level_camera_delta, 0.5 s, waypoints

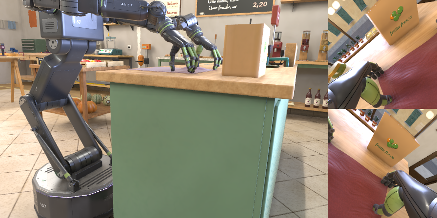R 70 53 893, 0 100 1, 88 0 -48, 63, tips 15 8 124, 21 85 125, 4 86 125, -13 86 122, -27 88 110. L 192 53 1099, 0 100 0, -88 0 48, 65, tips 15 -7 124, 21 -87 125, 4 -86 125, -12 -84 122, -29 -88 110. Camera 948, 1 23 97, 100 -2 0

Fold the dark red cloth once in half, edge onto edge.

R500502500501500501502t500500500i500500500m500503501r500501500l500500500 L507502497500500500505t500502500i500500500m499494501r500496499l502498500
